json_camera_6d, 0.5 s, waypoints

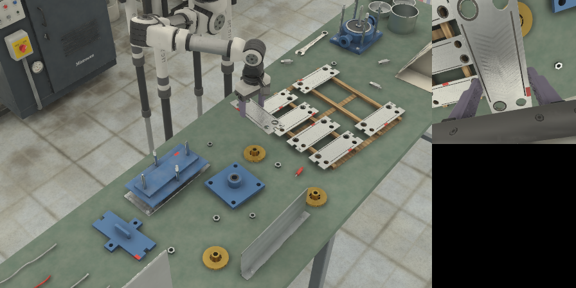R 120 -118 1734, 2 71 70, -80 44 -42, 69. Base. Camera 1280, -2 -71 -71
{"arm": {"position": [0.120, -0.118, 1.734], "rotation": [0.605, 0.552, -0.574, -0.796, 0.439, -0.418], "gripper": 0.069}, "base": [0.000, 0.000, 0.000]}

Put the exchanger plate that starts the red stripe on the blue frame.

{"arm": {"position": [-0.008, -0.067, 1.667], "rotation": [-0.006, 0.705, -0.709, -1.000, 0.001, 0.010], "gripper": 0.059}, "base": [0.000, 0.000, 0.000]}
